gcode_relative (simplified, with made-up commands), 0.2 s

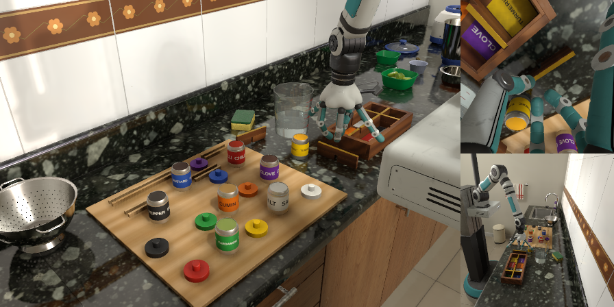R 490 -235 933, 0 0 -100, 1 100 0, 21, tips 0 -18 147, 108 -35 134, 11 15 147, -11 15 146, -113 -37 129. Base. Camera -30 664 1463, 63 -60 -50, -70 -71 -3

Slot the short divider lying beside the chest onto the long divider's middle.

G91 G1 X-0.5 Y0.6 Z-15.9 A0.0 B0.1 C0.5 S21.2
